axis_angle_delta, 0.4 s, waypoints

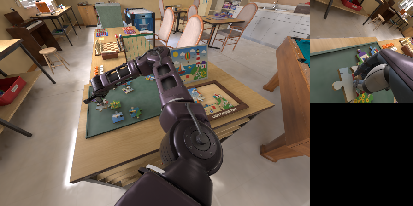R 559 -262 64, 1 0 -100, 98 -20 0, 5, tips 13 31 105, 20 49 106, 6 48 105, -8 35 51, -17 34 47. Base. Head -60 48. Camera 91 -70 511, 33 -58 -74, -87 -50 0

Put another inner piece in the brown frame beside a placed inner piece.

position: -11.4 -9.9 1.0; rotation: -0.01 0.02 -1.00 16.3; gripper: 0.0; thumb: 0.1 0.6 -0.2; index: 0.0 -0.2 -0.1; middle: 0.0 -0.3 -0.1; ring: 0.0 0.0 0.0; little: 0.0 -0.1 0.1
base: 0.0 0.0 0.0
